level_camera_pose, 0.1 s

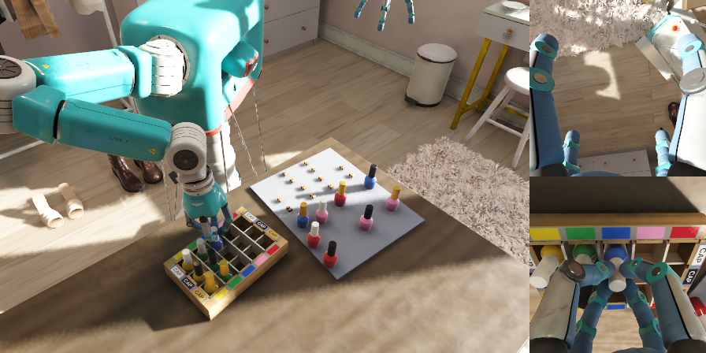R -114 612 490, 12 99 -5, 99 -12 1, 10, tips 0 -12 122, 11 0 122, 0 11 122, -12 0 123. L 322 390 1054, 0 100 0, -33 0 -94, 126, tips 0 73 123, 73 0 123, 0 -73 123, -73 0 123. Base. Camera 692, -1 68 73, 100 1 0
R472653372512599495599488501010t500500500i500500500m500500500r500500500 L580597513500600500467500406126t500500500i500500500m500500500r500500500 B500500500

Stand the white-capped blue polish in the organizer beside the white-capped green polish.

R471655373512599495599488501000t500514492i479500486m500479487r522500486
